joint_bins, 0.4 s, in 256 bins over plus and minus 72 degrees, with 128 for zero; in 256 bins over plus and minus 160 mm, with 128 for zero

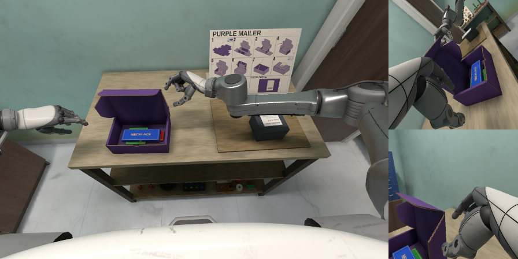R joints 57 48 -82 107 -19 -12 130, 581 59 1020, -5 73 -68, 83 41 38, 34, tips 13 16 134, 16 86 136, 7 47 80, -10 44 72. L joints 4 92 -39 105 -16 36 59, 484 401 972, 31 -24 -92, -28 90 -33, 34, tips 13 -16 134, 16 -86 135, 7 -47 80, -11 -44 71. Torso joints 786. Base. Head -3 56. Camera 125 -1 1472, 55 -3 -83, -5 -100 0

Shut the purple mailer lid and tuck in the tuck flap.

129 127 127 128 128 127 128 84 128 128 128 128 128 128 128 128 128 128 128 128 152 120 112 110 132 144 163 83 128 128 128 128 128 128 128 128 128 128 128 128 129 128 128 128 128 128
